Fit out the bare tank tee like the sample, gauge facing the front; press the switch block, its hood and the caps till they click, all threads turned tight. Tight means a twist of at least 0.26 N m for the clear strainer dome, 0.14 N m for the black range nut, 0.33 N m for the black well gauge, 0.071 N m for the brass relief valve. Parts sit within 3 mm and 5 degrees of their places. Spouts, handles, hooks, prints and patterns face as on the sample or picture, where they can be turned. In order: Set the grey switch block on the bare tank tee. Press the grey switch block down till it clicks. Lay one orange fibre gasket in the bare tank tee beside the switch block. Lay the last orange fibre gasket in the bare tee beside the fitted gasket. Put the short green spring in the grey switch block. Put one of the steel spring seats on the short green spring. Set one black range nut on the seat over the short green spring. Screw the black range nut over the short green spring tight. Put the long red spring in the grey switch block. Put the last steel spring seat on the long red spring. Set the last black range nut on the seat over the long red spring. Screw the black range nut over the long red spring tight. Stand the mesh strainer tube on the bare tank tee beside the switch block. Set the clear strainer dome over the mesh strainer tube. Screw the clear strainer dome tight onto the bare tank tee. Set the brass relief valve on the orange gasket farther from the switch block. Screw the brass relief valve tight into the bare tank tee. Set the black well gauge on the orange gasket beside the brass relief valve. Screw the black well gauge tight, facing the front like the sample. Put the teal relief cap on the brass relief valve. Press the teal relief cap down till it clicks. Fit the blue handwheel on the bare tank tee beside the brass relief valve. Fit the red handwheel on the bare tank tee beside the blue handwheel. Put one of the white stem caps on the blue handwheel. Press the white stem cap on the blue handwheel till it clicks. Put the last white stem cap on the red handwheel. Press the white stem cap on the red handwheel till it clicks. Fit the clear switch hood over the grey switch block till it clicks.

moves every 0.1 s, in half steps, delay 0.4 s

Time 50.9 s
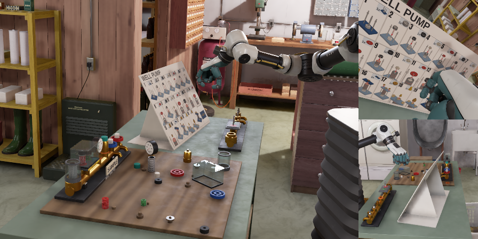C516 R532598689500600500421500561021t517522607i517573608m506544574r490540566l478539559e629574688

B503490572
B503490567
B503491560
B502492555
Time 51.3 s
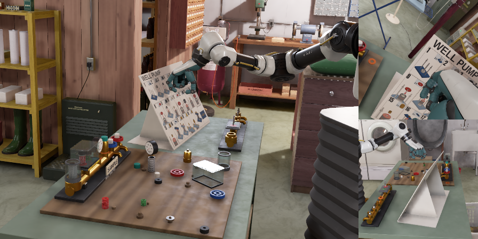C516 R508598664500600500410500544021t517522607i517573608m506544574r490540566l478539559e600574681

B502494545
B501495535
R503500497500500500500 B501496524
B500498514
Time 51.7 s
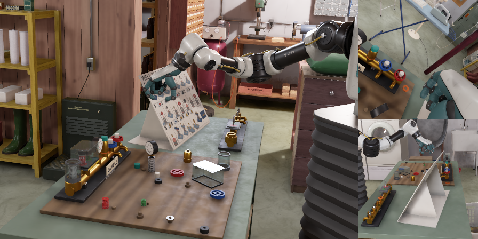C516 R488598629500600500402500521021t517522607i517573608m506544574r490540566l478539559e576574670

hold
hold
hold
hold
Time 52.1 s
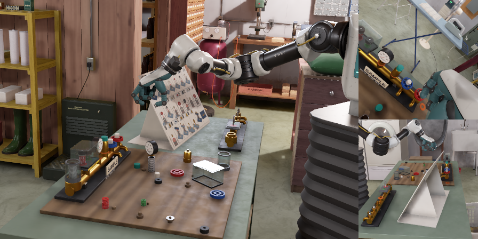C516 R482598612500600500401500510021t517522607i517573608m506544574r490540566l478539559e565574662

hold
R485502518500502500500
R468500539500504500500
R450500562500506500500
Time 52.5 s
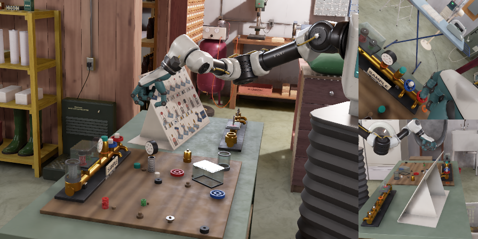C516 R482598611500600500400500509021t517522607i517573608m506544574r490540566l478539559e564574662

R441500576500508500500
R435500584500508500500
R433498584501508503500
R433498584501510503500
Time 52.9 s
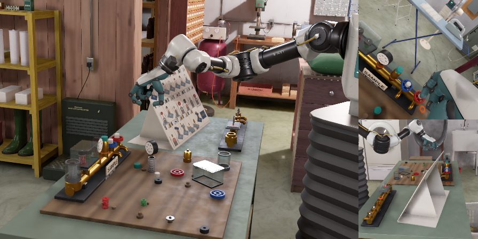C516 R480598613500600500401500510021t517522607i517573608m506544574r490540566l478539559e564571664

R437500579502510501500
R449502564
R465502546502504501500
R484500526
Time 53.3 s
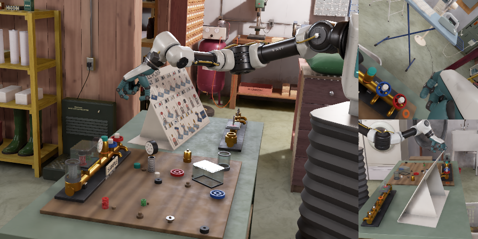C516 R466598631500600500401500516021t517522607i517573608m506544574r490540566l478539559e562566664

R497500507
hold
hold
hold
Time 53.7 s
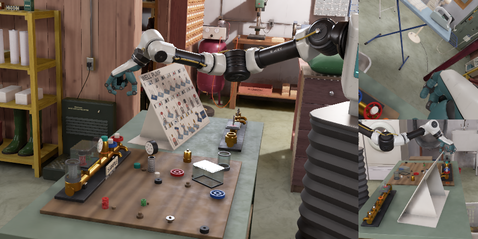C516 R455598645501600500402501520021t517522607i517573608m506544574r490540566l478539559e557570655

hold
R504502500
R506502500
R506500500
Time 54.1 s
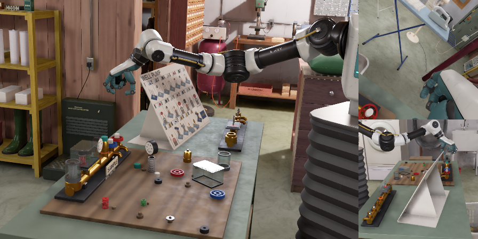C516 R454598646500600500402500521021t517522607i517573608m506544574r490540566l478539559e556570654

hold
hold
hold
R504500506t500498500i500501500
R506500513
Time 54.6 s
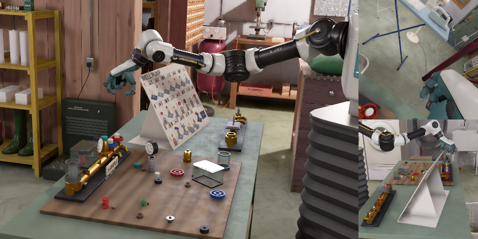C516 R454598646500600500402500521021t517522607i517573608m506544574r490540566l478539559e557570655

R506500513
hold
R504500500
hold
hold
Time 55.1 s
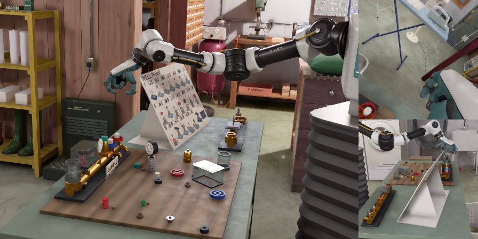C516 R454598648500600500402500521023t516520607i517573608m506544574r490540566l478539559e557569656

R503504499
R504516500e496510499
R504532500e496526500
R504548500e496540500
R503556499e496546499
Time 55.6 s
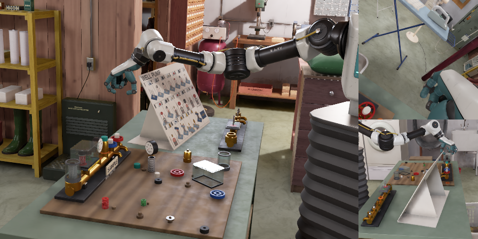C516 R454598648500600500402500521024t516520607i517573608m506544574r490540566l478539559e557569657

R503554499e497542501
R503546499500502500500e497538501
R504538500e495534502
R505542498e496534505
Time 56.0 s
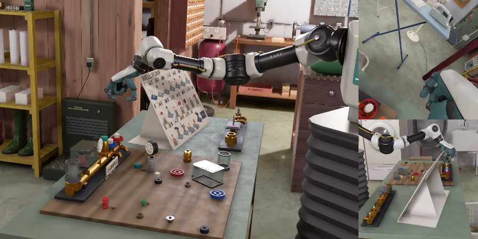C516 R455604648500600500402500521024t516520607i517574608m506544574r490540566l478539559e557574657

R504544500e496534505
R503542499e496532505
R503540499e497530507
R503534499e496526509
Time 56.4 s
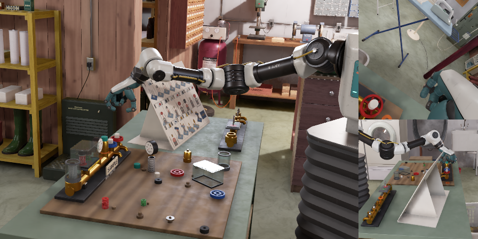C516 R454614648500600500402500522024t516520607i517574608m506544574r490540566l478539559e557583657

R504520500e496514511
hold
hold
hold
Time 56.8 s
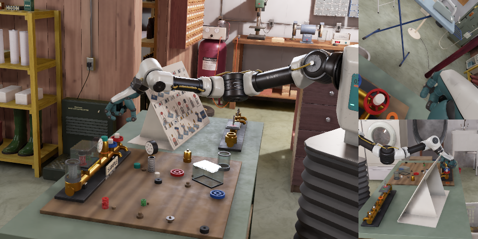C516 R454624648500600500402500522024t516520607i517574608m506544574r490540566l478539559e557590659

hold
hold
R503526499
R503552499500498500500
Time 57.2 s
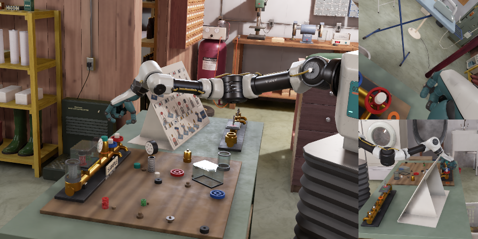C516 R454625648500600500402500522024t516520607i517574608m506544574r490540566l478539559e557593661

R503578499
R504586501
R504580500
R503560499499500502500
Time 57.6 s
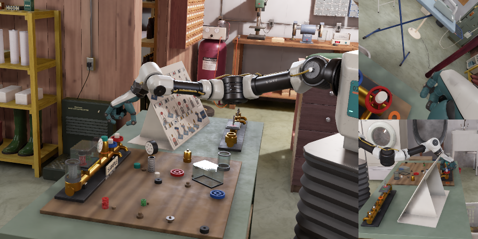C516 R454628648500600500402500522024t516520607i517574608m506544574r490540566l478539559e557593660

R503534499
hold
hold
hold
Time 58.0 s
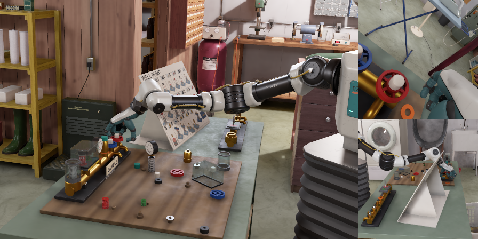C516 R454642648500600500402500521024t516520607i517574608m506544574r490540566l478539559e559601657

R503510499
R503520499
R503524499
R503520499
R503514499
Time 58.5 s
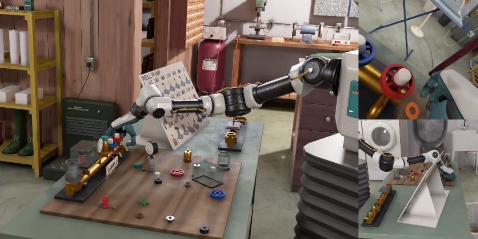C516 R454646648500600500402500521024t516520607i517574608m506544574r490540566l478539559e559603656

hold
hold
Rt500505500i500495501
hold
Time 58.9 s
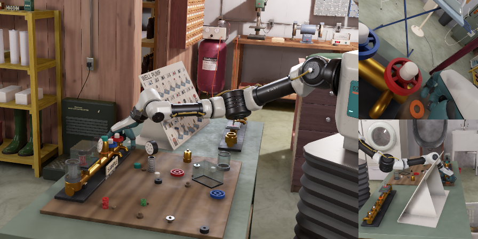C516 R454650648500600500402500521024t516520607i517574608m506544574r490540566l478539559e560605654

hold
Rt501503500i501495500
Ri501495500
Ri501495500
Rt500503500i500495500
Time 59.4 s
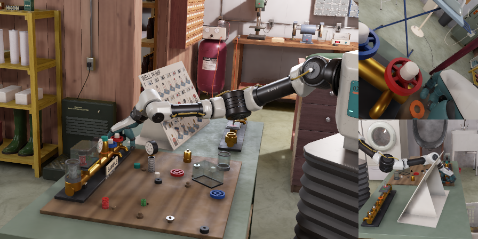C516 R454651648499600500402499521019t516523607i517570608m506544574r490540566l478539559e560606654

Rt500501500i499500500
Rt500501499i500498499m500500499r500500499
R504504500t500503499i500497499m500500497r500500497l501500497
hold
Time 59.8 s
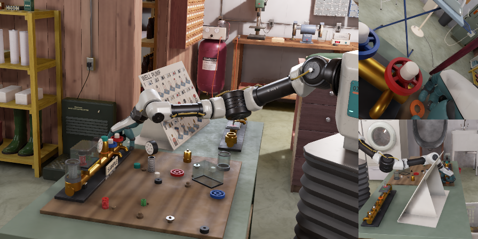C516 R454651648499600500402500521013t517526606i518565607m506544574r490540566l478539559e560606654

Ri501496499m500500497r500500497
Ri501495499m500500497r500500497l501500498
Rm500500497l500500498
R503504499t500503498m500500497r500500497l500500498
hold
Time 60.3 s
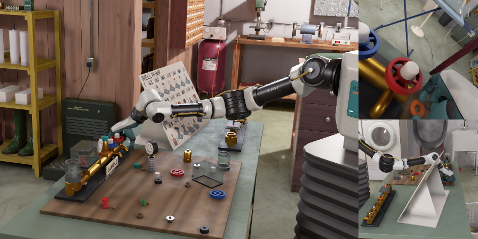C516 R454651648500600500402500521012t517527607i518565607m506544572r490540564l479539557e560606654

R503500499m500500497r500501498l500501498
R503488499e497482497
R503470499e496468494
R503452499i501495498m500501498r500501498l500501499e496454494
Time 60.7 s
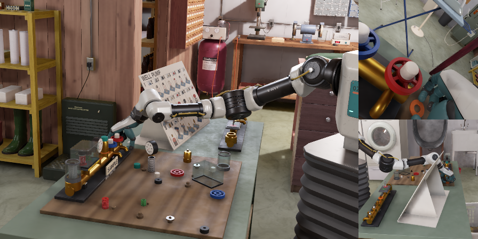C516 R454650648500600500402500521012t517527607i518565608m506544569r490540561l479539555e560606654

R504444500e497448497
R504448500e496450494
R503456499r500501499e497454492
R503464499e497456492
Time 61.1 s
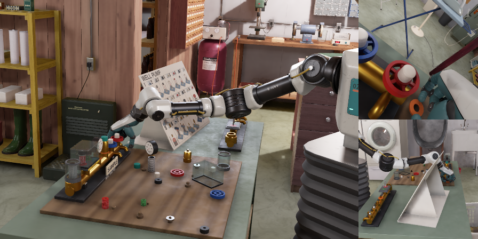C516 R454649648500600500402500521011t517528606i518565608m506544565r490541559l478540553e560603654

R503460499e497454492
R503458499e497452492
R503456499e496452494
R504462500e496454494
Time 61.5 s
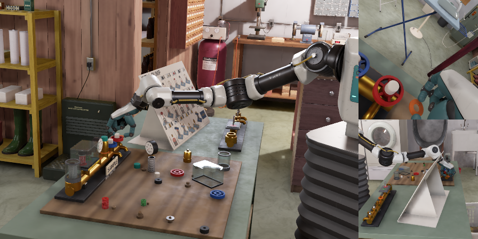C516 R454637648500600500402500521012t517528606i518565608m506545564r490542557l478541552e560594653

R504468500e497456492
R503478499e497464490
R503490499
hold
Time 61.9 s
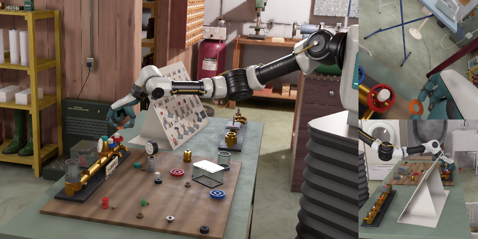C516 R454628648500600500402500521012t517528606i518565608m506545564r490542557l478541552e560585652

hold
hold
hold
R503472499
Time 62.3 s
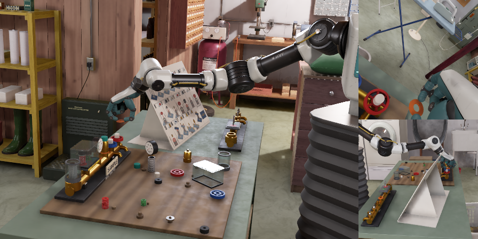C516 R454623648500600500402500521012t517528606i518565608m506545564r490542557l478541552e560579651

R503444499
R503414499
R508402497500502500500
R521402480500510500500
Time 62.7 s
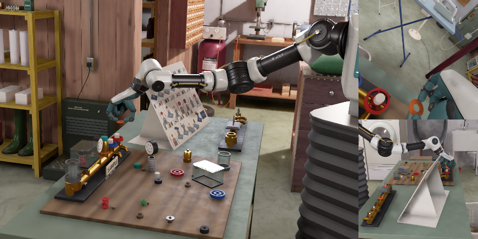C516 R454624648500600500402500521012t517528606i518565608m506545564r490542557l478541552e560580651

R537412461500518500500
R553434441501524498500
R566452429501526498500
R571462422501528498500
